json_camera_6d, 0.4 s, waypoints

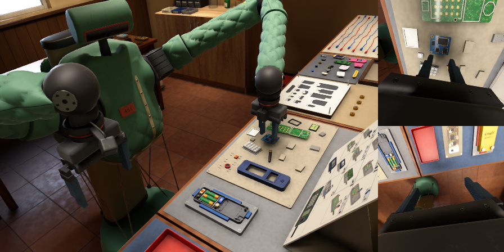R -171 113 594, 11 83 55, -57 50 -65, 110. L 280 25 1023, 15 81 57, 67 34 -66, 38. Camera 659, -11 -83 -54
{"right": {"position": [-0.171, 0.113, 0.594], "rotation": [0.815, 0.243, -0.526, -0.570, 0.502, -0.651], "gripper": 0.110}, "left": {"position": [0.280, 0.025, 1.023], "rotation": [0.725, -0.484, 0.491, 0.673, 0.343, -0.656], "gripper": 0.038}}

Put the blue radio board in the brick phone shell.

{"right": {"position": [-0.171, 0.113, 0.594], "rotation": [0.815, 0.243, -0.525, -0.569, 0.502, -0.652], "gripper": 0.110}, "left": {"position": [0.293, 0.023, 1.041], "rotation": [0.655, -0.538, 0.530, 0.737, 0.301, -0.606], "gripper": 0.038}}
